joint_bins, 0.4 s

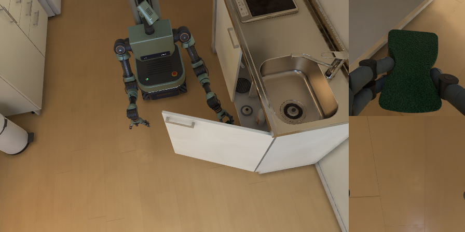R joints 26 0 86 0 -112 -90, 543 -238 82, 0 0 -100, 0 100 0, 126, tips 0 -75 146, 12 74 147, -12 74 147. L joints 24 15 73 -13 -60 129, 674 458 80, 57 44 -69, 61 -80 0, 38, tips 0 32 146, 12 -22 147, -12 -25 148. Torso joints 62. Camera 1495 103 2041, -45 -2 -89, 16 98 -11

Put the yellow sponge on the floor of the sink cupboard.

128 128 128 128 128 128 255 128 128 128 128 128 128 128 128 128 143 152 84 158 158 110 46 128 128 128 128 128 128 128 128 128 128
